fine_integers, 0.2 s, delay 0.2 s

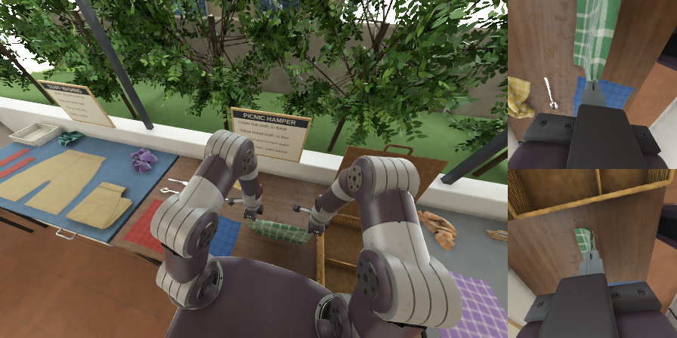R 366 -142 221, 1 0 -100, -100 1 -1, 2. L 360 117 219, 1 -1 -100, -100 0 -1, 2. Base. Head 15 48. Camera 19 20 952, 64 17 -74, 26 -97 0
36610,-14157,22073,-22081,22191,-68,233,36013,11734,21921,-22149,22254,-155,222,0,0,0,2618,8389

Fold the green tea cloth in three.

36933,-14038,29116,-22123,22223,-41,0,36286,11821,28892,-22157,22254,-92,0,0,0,1,2615,8389
